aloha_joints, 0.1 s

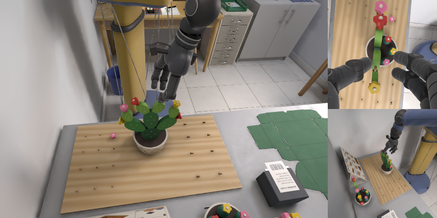R joints 98 6 100 125 61 11 23, 298 -713 344, -31 -8 -95, -43 90 7, 34, tips 0 -29 176, 15 28 178, -15 27 178. Torso joints 894. Base. Camera 411 -1126 740, -15 65 -75, 96 28 4
[1.710, 0.098, 1.751, 2.175, 1.070, 0.186, 0.396, 0.22, 0.000, -0.029, 0.176, 0.015, 0.028, 0.178, -0.015, 0.027, 0.178, 0.894, 0.000, 0.000, 0.000]

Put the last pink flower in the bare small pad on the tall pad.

[1.713, 0.130, 1.721, 2.250, 1.102, 0.144, 0.129, 0.22, 0.000, -0.030, 0.176, 0.015, 0.028, 0.178, -0.015, 0.028, 0.178, 0.894, 0.000, 0.000, 0.000]
